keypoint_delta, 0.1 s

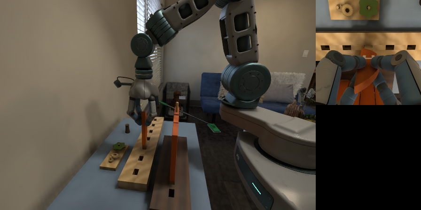R -47 249 520, 0 100 0, 80 0 60, 19, tips 0 -19 156, 19 0 156, 0 19 157, -19 0 157. Base. Camera 405, 1 34 94, 100 -1 0

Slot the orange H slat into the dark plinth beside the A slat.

R500500500513499509487499490t500521487i468500478m500468478r534500476 B500500500
